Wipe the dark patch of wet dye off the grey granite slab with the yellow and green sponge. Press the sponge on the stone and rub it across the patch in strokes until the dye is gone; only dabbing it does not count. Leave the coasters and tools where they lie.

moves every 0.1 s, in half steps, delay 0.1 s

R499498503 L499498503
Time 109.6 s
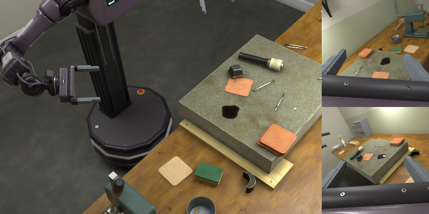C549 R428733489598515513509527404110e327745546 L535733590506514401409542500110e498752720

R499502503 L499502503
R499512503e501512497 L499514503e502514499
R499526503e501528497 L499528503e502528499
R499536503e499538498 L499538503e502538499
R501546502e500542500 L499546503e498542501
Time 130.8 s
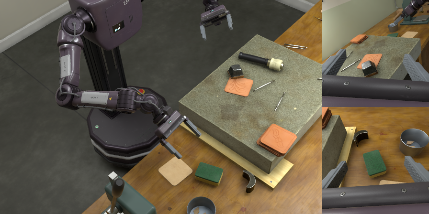C549 R502794464567553448439500421110e384780519 L536768590506514401409542500110e498787721

done
